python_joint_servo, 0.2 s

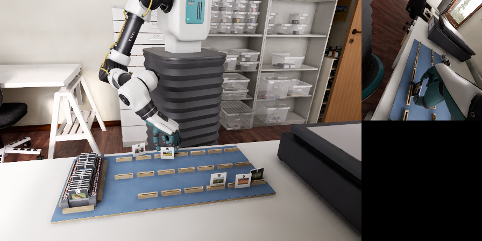R joints -9 27 113 55 -77 -50, 347 -247 52, 0 0 -100, 49 87 0, 27, tips 15 17 125, 15 76 125, 7 43 74, -10 41 66, -21 39 59. Torso joints 388. Base. Camera 999 -535 460, -82 42 -39, 45 89 2
arm.servo_j([-0.158, 0.475, 1.980, 0.967, -1.338, -0.880])
arm.gripper.move(0.027)
arm.move_thumb(0.015, 0.017, 0.125)
arm.move_index(0.015, 0.076, 0.125)
arm.move_middle(0.007, 0.043, 0.074)
arm.move_ring(-0.010, 0.041, 0.066)
arm.move_little(-0.021, 0.039, 0.059)
torso.move(0.388)
base.move(0.000, 0.000, 0.000)

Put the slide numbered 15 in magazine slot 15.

arm.servo_j([-0.160, 0.477, 1.987, 0.968, -1.340, -0.874])
arm.gripper.move(0.012)
arm.move_thumb(0.015, 0.021, 0.124)
arm.move_index(0.015, 0.070, 0.124)
arm.move_middle(0.007, 0.043, 0.071)
arm.move_ring(-0.010, 0.041, 0.063)
arm.move_little(-0.021, 0.039, 0.057)
